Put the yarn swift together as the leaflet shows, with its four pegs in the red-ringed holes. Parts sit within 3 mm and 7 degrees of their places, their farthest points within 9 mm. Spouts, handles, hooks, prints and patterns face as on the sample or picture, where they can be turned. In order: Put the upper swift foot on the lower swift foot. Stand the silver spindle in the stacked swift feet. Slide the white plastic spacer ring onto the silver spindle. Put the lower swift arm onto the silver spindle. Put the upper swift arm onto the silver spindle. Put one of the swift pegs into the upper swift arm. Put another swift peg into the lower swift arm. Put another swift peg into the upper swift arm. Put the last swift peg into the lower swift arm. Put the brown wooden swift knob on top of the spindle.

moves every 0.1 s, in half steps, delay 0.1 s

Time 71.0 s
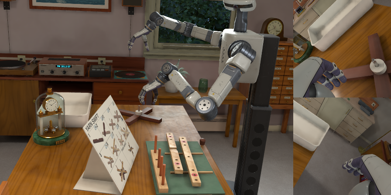C517 R494589805500600500400500503096t515488623i521606624m504606625r487607622l472604602e578561860 L515648708500600500600500498042t515481625i521425626m504425625r487424622l472422609e584632648

L557502405
L554502402
L548502399
L545502396
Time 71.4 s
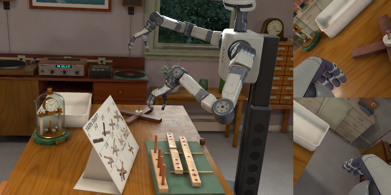C517 R494590805500600500400500503096t515488623i521606624m504606625r487607622l472604602e578561860 L527648687500600500600500498042t515482625i521425626m504425625r487424622l472422609e600628629

L540502396
L537502393500498500500
L531500396e575384426
L523500413e552380441
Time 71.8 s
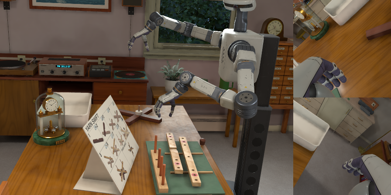C517 R494589805500600500400500503096t515488623i521606624m504606625r487607622l472604602e578561860 L535648665500600500600500499042t515482625i521425626m504425625r487424622l472422609e620612610

L515500431e533386457
L511500440e532422476
L510500432e552482495
L513504415e572526509
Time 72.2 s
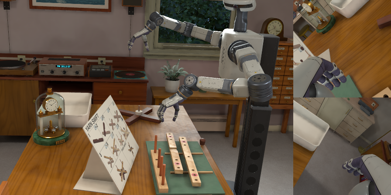C517 R494590805500600500400500503096t515488623i521606624m504606625r487607622l472604602e578561860 L538648650500600500600500499042t515482625i521425626m504425625r487424622l472422609e629589601

L517504394
L517504385
L513510387
L511524394
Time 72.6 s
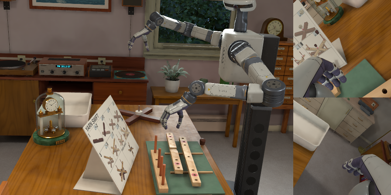C517 R494589805500600500400500503096t515488623i521606624m504606625r487607622l472604602e578561860 L542649627500600500600500499042t515482625i521425626m504425625r487424622l472422609e644595604

L510540404
L509558425e509502503
L506564450e497500500
L504554476e494504500
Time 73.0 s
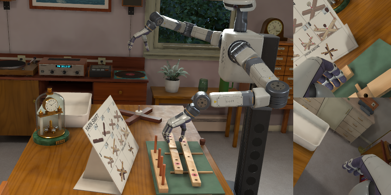C517 R494589805500600500400500503096t515488623i521606624m504606625r487607622l472604602e578561860 L544659609500600500600500499042t515482625i521425626m504425625r487424622l472422609e649597605

L500532494500498500500e494504500
L499514501
L499502501
hold
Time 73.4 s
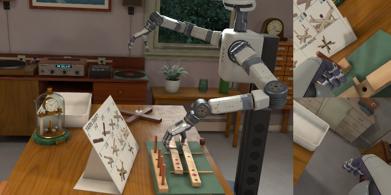C517 R494590805500600500400500503096t515488623i521606624m504606625r487607622l472604602e578561860 L544665607500600500600500500042t515482625i521425626m504425625r487424622l472422609e648598605

hold
L500506500497500500500
L500514500494500500500
L500524500494500500500
L500530500493500499500t500495500i500505500m500505500r500505500l500504500
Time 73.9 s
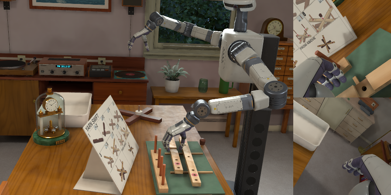C517 R494589805500600500400500503096t515488623i521606624m504606625r487607622l472604602e578561860 L544666607500600498600500500042t515482625i521425626m504425625r487424622l472422609e648598605

L499524499494500500500
L500516497t500495500i500506500r500505500l500504500
L501508499t500495500i500506500m500505500r500505500l500505500
L500504500t500495500i500506500r500505500l500505500
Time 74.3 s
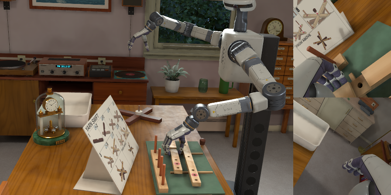C517 R494589805500600500400500503096t515488623i521606624m504606625r487607622l472604602e578561860 L544671607500600495600500500033t515477625i521430626m504429625r487429622l472426609e647600606

Lt499500500i500501500m500505500r500505500l500505500
Lt500494499i499503499m500500499r500505500l500506500
Lt501485496i499507498m500501499r500502499
Lt502476493i499511497m500503499r501503499
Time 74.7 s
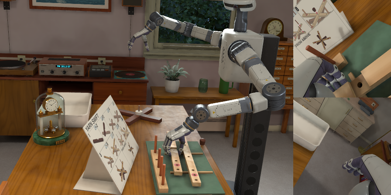C517 R494589805500600500400500503096t515488623i521606624m504606625r487607622l472604602e578561860 L544672607500600495600500500030t515477625i521432626m504433625r487434622l472432609e646600606

Lt502475492i500512496m500505498
Li500513496m500506498
Lt501477493i500514496r500503499
hold
